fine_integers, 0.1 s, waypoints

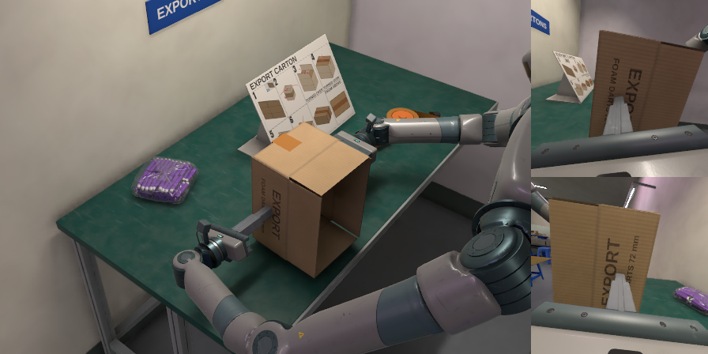R 573 -219 164, 26 97 -1, 97 -26 0, 0. L 627 -5 164, -24 -97 0, -93 23 30, 0. Base. Camera 99 956 1204, 37 -67 -64, -88 -48 0
57312,-21899,16423,-14104,-10756,-13923,0,62741,-485,16411,11901,-11175,7922,0,0,0,0

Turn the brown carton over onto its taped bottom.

56965,-21200,17282,-16203,-7466,-12543,0,62336,-938,17289,14218,-8444,6518,38,-18,-13,-3
